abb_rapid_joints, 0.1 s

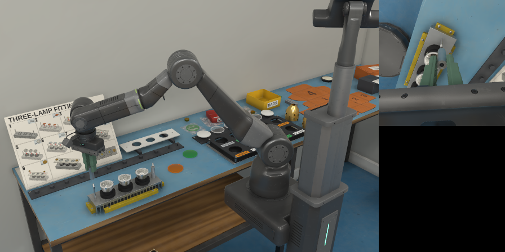R joints -64 52 54 0 74 124, 404 549 177, 0 0 -100, 87 50 0, 15. Torso joints 469. Base. Camera -808 946 975, 74 -50 -46, -56 -83 -1
MoveAbsJ [-63.6,52.5,53.8,0.0,73.6,124.0], vmax, fine, tool0;
g_MoveTo 14.7;
Set_torso [469.0];
Set_base [0.0,0.0,0.0];

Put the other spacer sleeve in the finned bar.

MoveAbsJ [-63.6,52.7,54.1,0.0,73.1,123.9], vmax, fine, tool0;
g_MoveTo 10.9;
Set_base [0.0,-0.1,0.0];
